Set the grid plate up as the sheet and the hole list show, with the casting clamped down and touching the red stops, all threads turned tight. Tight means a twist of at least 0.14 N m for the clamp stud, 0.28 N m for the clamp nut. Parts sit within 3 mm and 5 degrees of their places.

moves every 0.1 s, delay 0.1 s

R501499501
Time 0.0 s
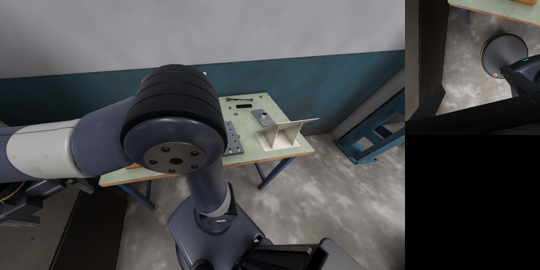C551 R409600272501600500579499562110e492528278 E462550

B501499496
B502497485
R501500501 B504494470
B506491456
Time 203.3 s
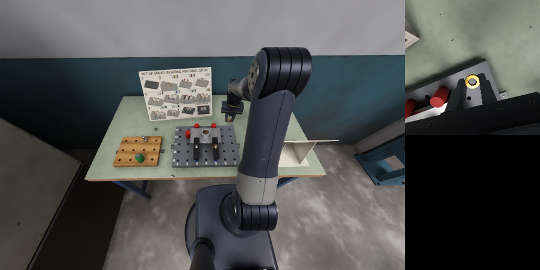C556 R536654379501600500600499491026e537541316 E499555

R463490464499498501500
R462490464500498500500
R462490464500497500500
R463490464499497501500
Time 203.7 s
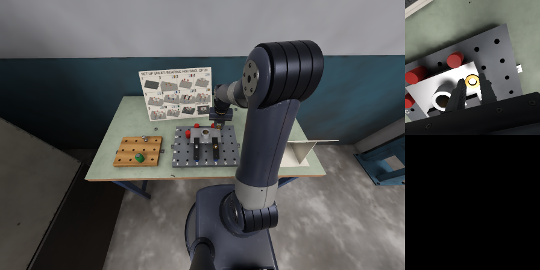C556 R519650363501600500600499495026e530534303 E499555

R464490465499498501500
R463490465500498500500
R463491464500497500500
R465496466499497501500
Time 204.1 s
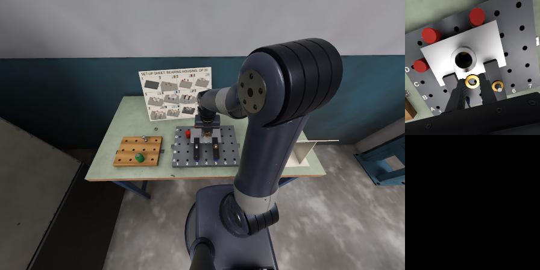C556 R503646348501600500600499499026e526530291 E499555

R470502471499498501500
R480509482
R491514491
R498510498
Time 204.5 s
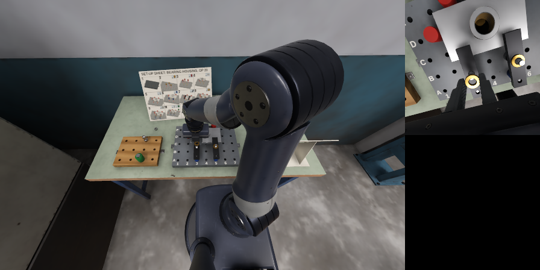C556 R492648337501600500600499501026e523529286 E499555

hold
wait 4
R501500500
R501500501
hold
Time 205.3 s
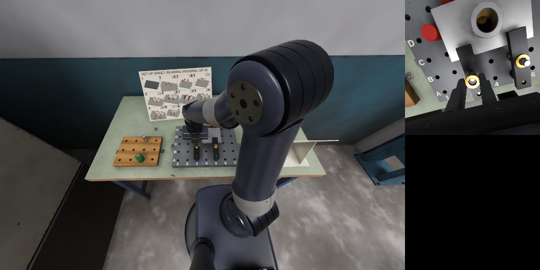C556 R491650337501600499600499501026e521529288 E499555

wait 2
R501500499
R501501499
R501502500
R501504500
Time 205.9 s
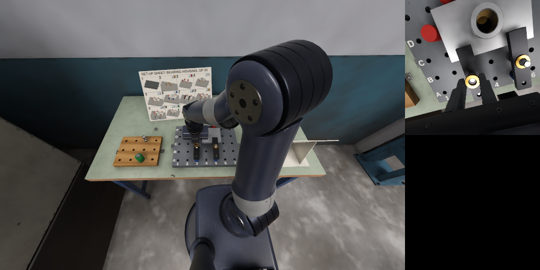C556 R491650337501600499600499501026e521529288 E499555

R501504500
R500504499
R500504499
R501504500
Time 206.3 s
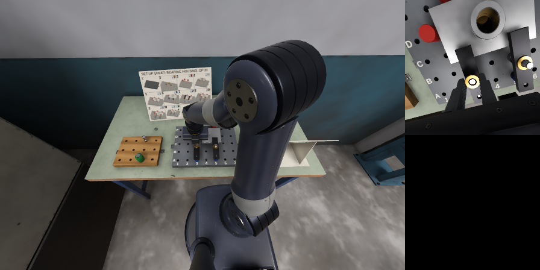C556 R491652337501600499600499501026e521530289 E499555

R501504500
R501504500
R501504500
R501504500
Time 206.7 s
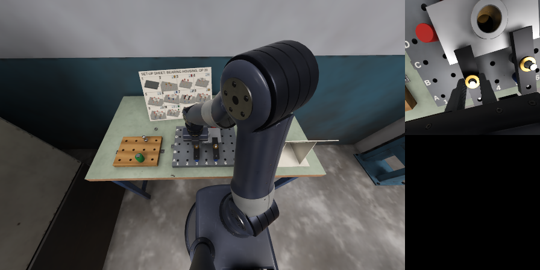C556 R491654337501600499600499501026e520531291 E499555

R500503499
hold
hold
R501500500
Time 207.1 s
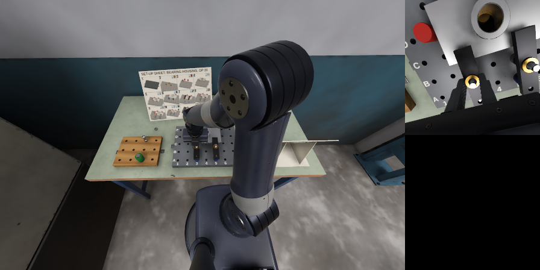C556 R491655337501600500600499501026e519531292 E499555

hold
R501500500500499500512
hold
hold
hold
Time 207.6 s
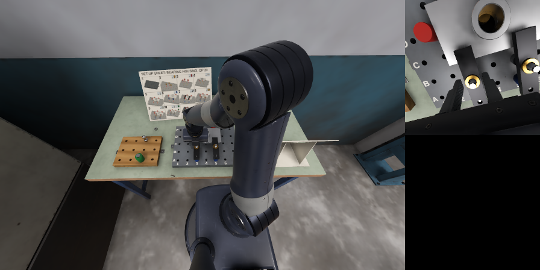C556 R491655337501600499600499502038e519531292 E499555

R500493500
R499481501
R492476505500496500500
R481479512500490500500
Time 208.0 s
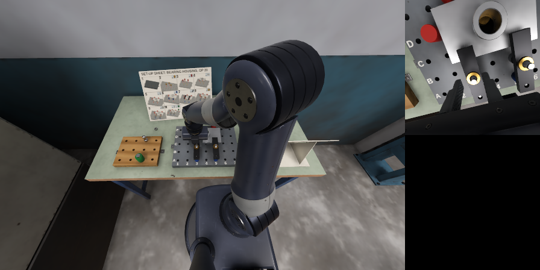C556 R490650338501600500600499503038e520530290 E499555

R470487520500486500500
R465499524500484500500
R462507526500482500500
R462512525500482501500
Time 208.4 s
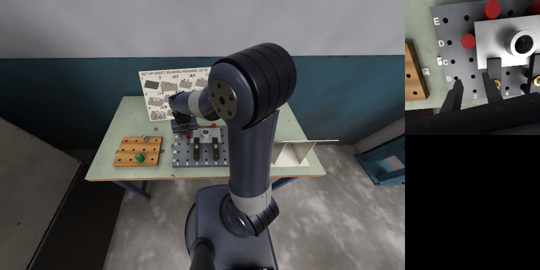C556 R477647347501600500597499525038e516532293 E499555

R463514524500483501500
R463514524500483501500
R463514525501482500500
R463515525501482500500
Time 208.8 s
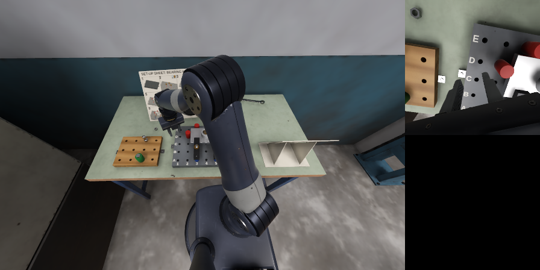C556 R460653358501600499587500550038e504541305 E499555

R463515524500483501500
R463514525500483501500
R464513524501483501500
R463514525501482501500
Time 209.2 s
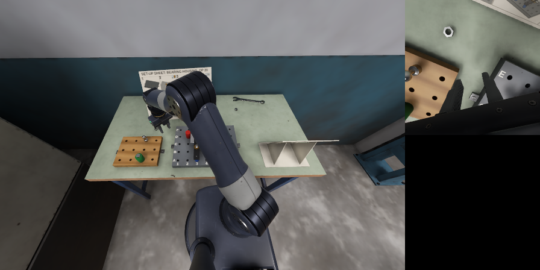C556 R443660369501600499571500571038e492554314 E499555

R465515524500483500500
R467516522500484500500
R475515516501487501500
R484514510501491501500
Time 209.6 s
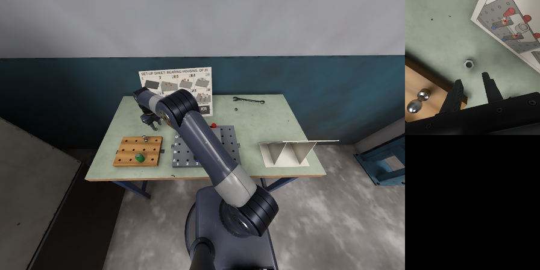C556 R428667379501600499551500586038e482572322 E499555

R493510505500496501500
hold
R500499500501500500500
R501498499501500500500
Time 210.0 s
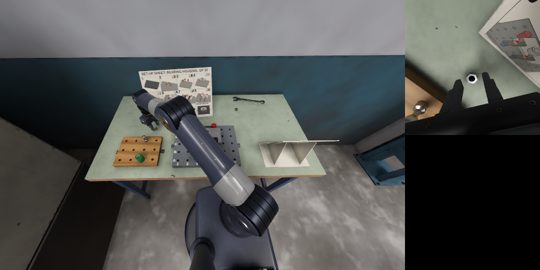C556 R425671381500600499545500589038e479580324 E499555

R501499499
R501502499
R500507499500499500500
R500510499500498500500
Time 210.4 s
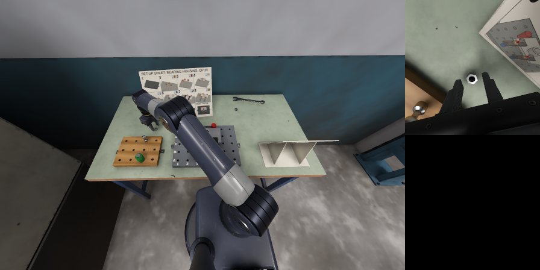C556 R425672381501600500545500589038e479580324 E499555

R500509499
R501506499
hold
hold
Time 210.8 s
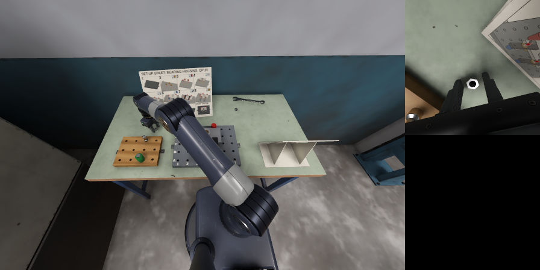C556 R425676381501600500544500590038e478582325 E499555

hold
hold
hold
R501498498
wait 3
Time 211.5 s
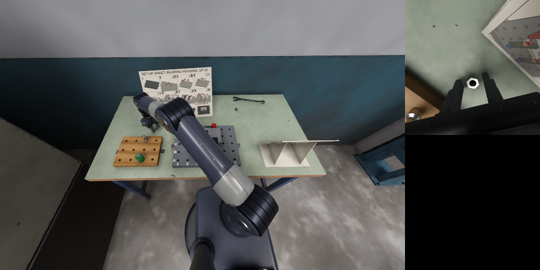C556 R425675381501600500544500590038e478582325 E499555

R501499499500500500463
hold
hold
hold
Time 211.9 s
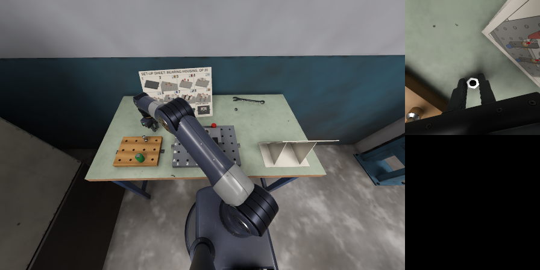C556 R425675381501600500544500590019e478582325 E499555

hold
hold
R502492499
R504480498500499500500
R513470494500495500500
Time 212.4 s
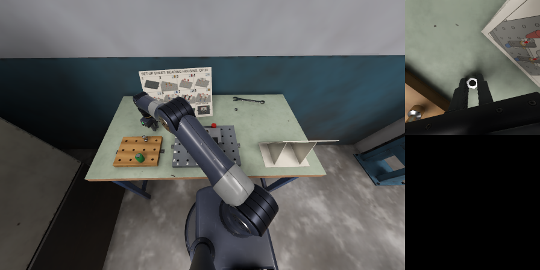C556 R425673381501600500544500590018e479581325 E499555

R526466488500491500500
R537469482500488501500
R543477479500486500500
R545484478500486499500
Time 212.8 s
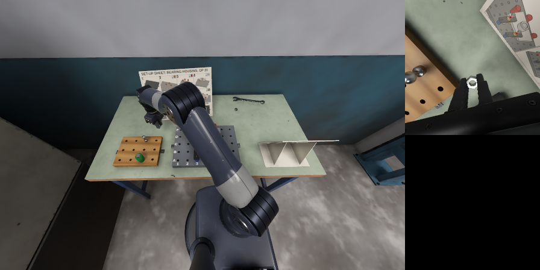C556 R437660375500600500530500595018e486565320 E499555

R546488477500487499500
R548490477499487500500
R549491477499487500500
R548491477500486500500
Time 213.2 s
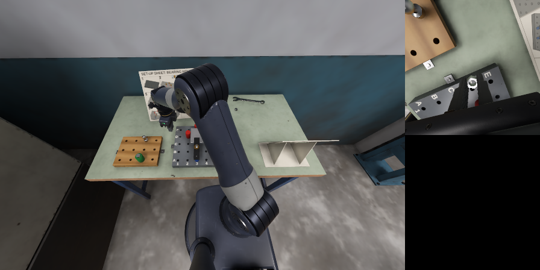C556 R457655366500600500510500600018e498549312 E499555

R547491477500486499500
R548491477500487499500
R548491477500487500500
R548491477500486500500
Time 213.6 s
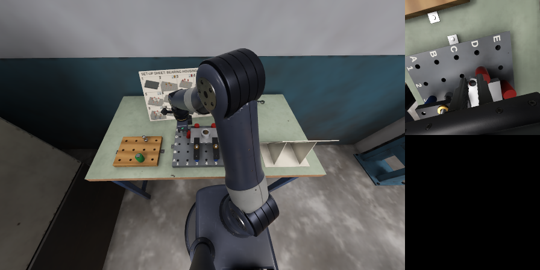C556 R478652356500600500489500599018e511538303 E499555

R548491477499486499500
R549491477499486499500
R548491477500487499500
R545493479500488500500
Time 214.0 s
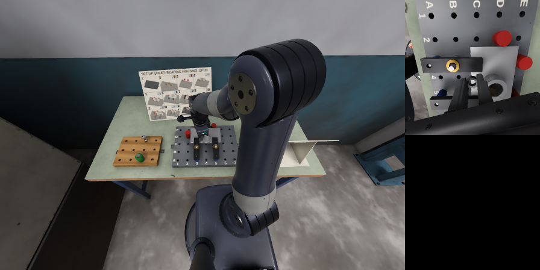C556 R498648346500600499468500595018e523531292 E499555

R543495480500488500500
R534501484500490499500
R521508491500494499500
R509509496
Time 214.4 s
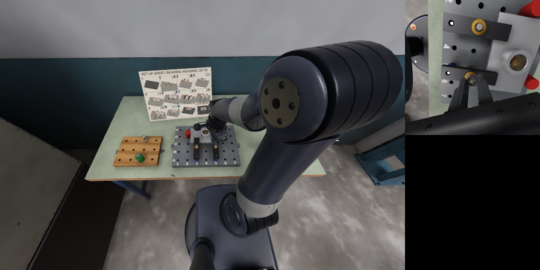C556 R515647338500600500454500589018e531527283 E499555

R503505499
hold
hold
R500499500500499500500
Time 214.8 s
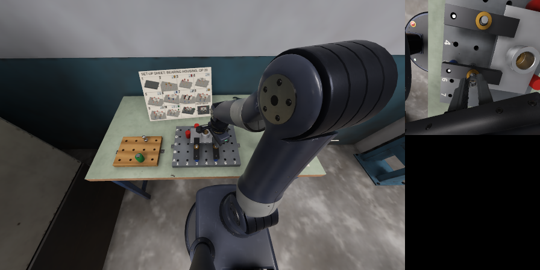C556 R516649338500600500453500588018e531527284 E499555

hold
R501500500
R501501500
R501503499
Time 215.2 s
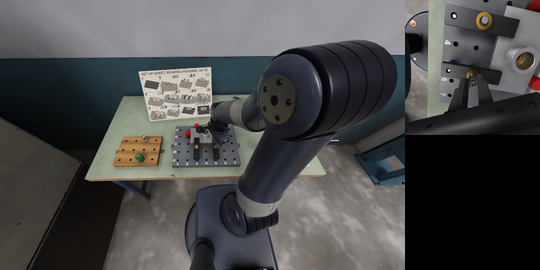C556 R516649338500600500452500588018e531527284 E499555

R500504499
R500505500
R501505500
R501504500
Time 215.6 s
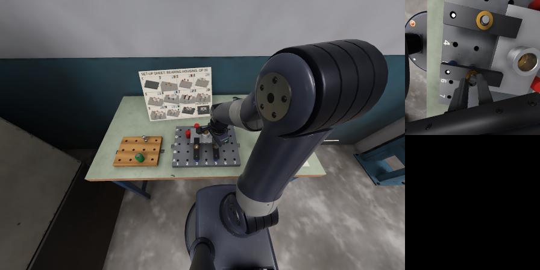C556 R516651338500600500452500588018e530528285 E499555

hold
hold
R501500499500524500500
R501500500500547500500
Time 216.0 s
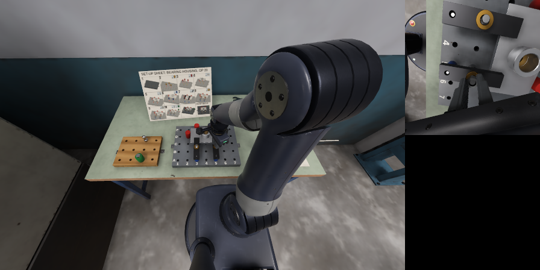C556 R516652338500600500456500590018e530528286 E499555

R501500499500555500500
R501500499500555500500
R501500499500555500500
R501500499500556500500
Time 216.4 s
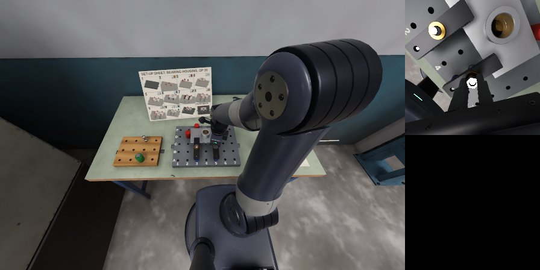C556 R516652338500600500536500593018e530528286 E499555

R501500499500556500500
R501500499500555500500
R501500499500556500500
R501500499500557500500
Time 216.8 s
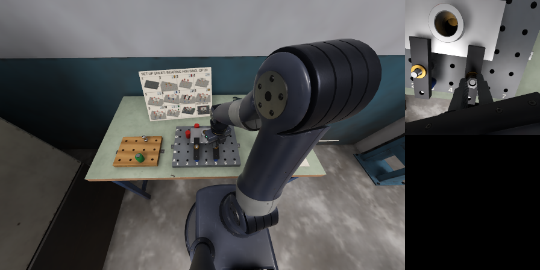C556 R516652338500600499594500535018e530528286 E499555

R501500499500556500500
R501500499500556500500
R500500499500556500500
R500500499500556500500
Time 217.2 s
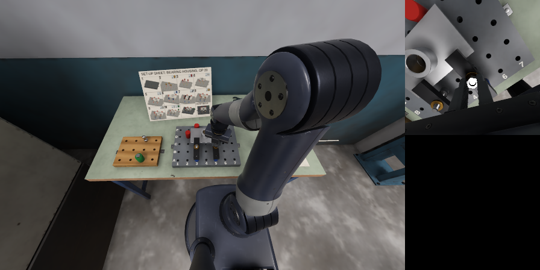C556 R516652338500600499588500452018e530528286 E499555

R500500499500555500500
R500500499500557500500
R500500499500556500500
R500500499500556500500
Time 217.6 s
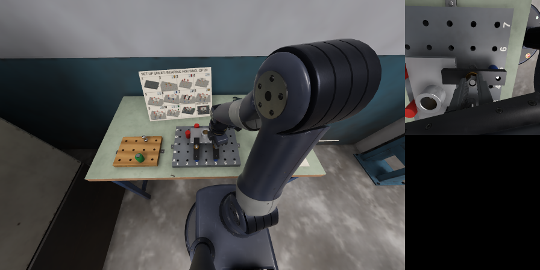C556 R516652338500600499523499403018e530528286 E499555

R500500499500557500500
R500500499500555500500
R500500499500555500500
R500500500500552500500
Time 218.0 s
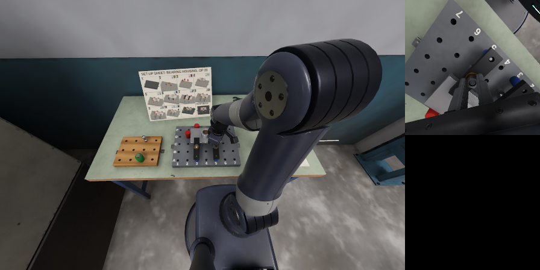C556 R516652338500600500442500419018e530528286 E499555

R500500500500532500500
R500500500500512500500
hold
hold
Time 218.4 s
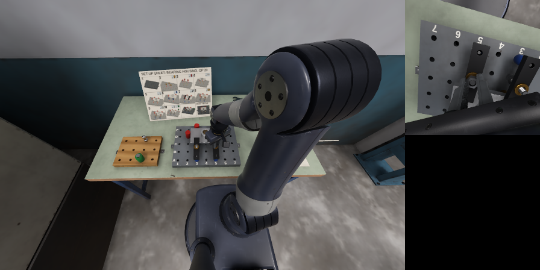C556 R516652338500600500415500447018e530528286 E499555

R500500500500500500511
hold
hold
hold
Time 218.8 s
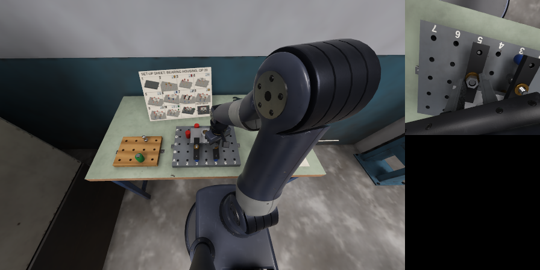C556 R516652338500600500415500447029e530528286 E499555

R501500499500496500500
R501500499500475500500
R501499500500454500500
R500499500500445500500
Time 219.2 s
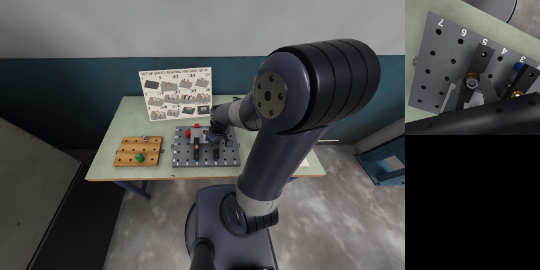C556 R516653338500600500431500427029e530528286 E499555

R500500500500443500500
R501500500500443500500
R501500500500443500500
R501500499500442500500
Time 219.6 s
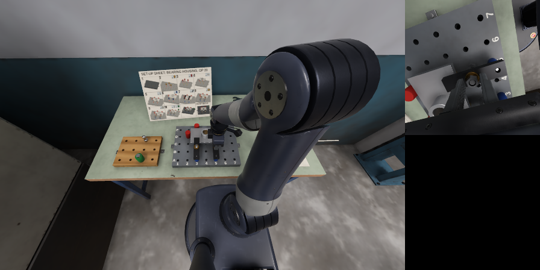C556 R516653338500600500510500401029e530528286 E499555

R500500499500442500500
R500499500500442500500
R501499500500443500500
R501500500500443500500
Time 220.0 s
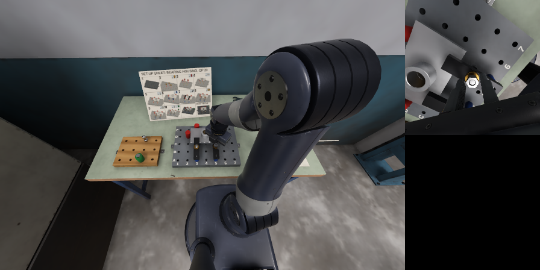C556 R516652338500600500583500445029e530528286 E499555

R501500500500443500500
R500499500500443500500
R500499500500442500500
R501500499500443500500
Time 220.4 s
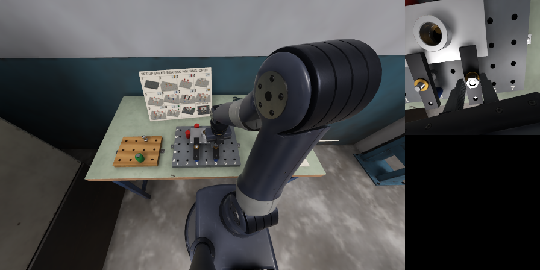C556 R516652338500600500596500528029e530528286 E499555

R501500499500443499500
R501500500500443499500
R500500500500443500500
R500500500500443500500
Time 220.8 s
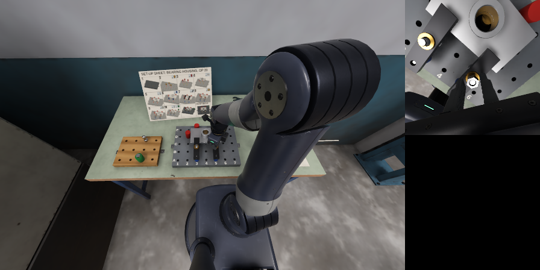C556 R516653338500600500541500591029e530528286 E499555

R501499499500442500500
R501499499500442500500
R501500500500444500500
R500500500500442500500
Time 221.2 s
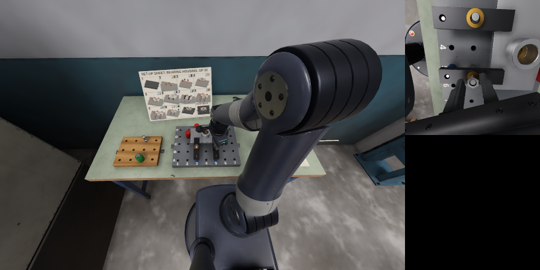C556 R516652338500600500456500590029e530528286 E499555

R500500500500446500500
R501499499500466500500
R501499500500489500500
hold
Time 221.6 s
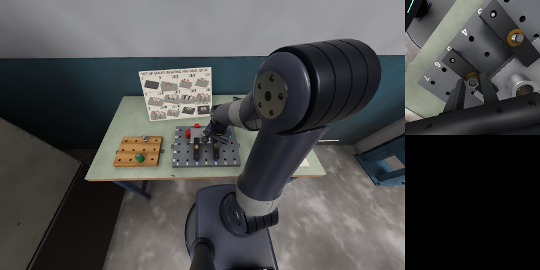C556 R516652338500600499412500547029e530528286 E499555

hold
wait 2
R500501499
hold
hold
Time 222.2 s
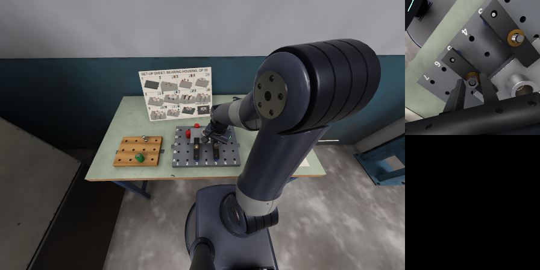C556 R516653338500600499412500547029e530528287 E499555

hold
R501500500500500500471
hold
hold
hold
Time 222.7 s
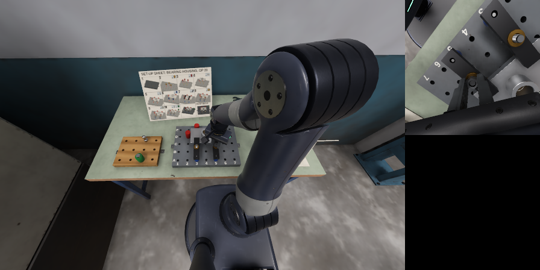C556 R516653338500600499412500547019e530528287 E499555

hold
hold
R500499500500513500500
R500499500500536500500
R500499500500552500500
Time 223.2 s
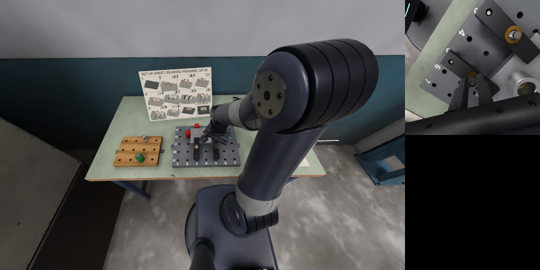C556 R516653338500600499420501561018e530528287 E499555

R500499500500556500500
R500499500500557500500
R500499500500557500500
R500499500500558500500
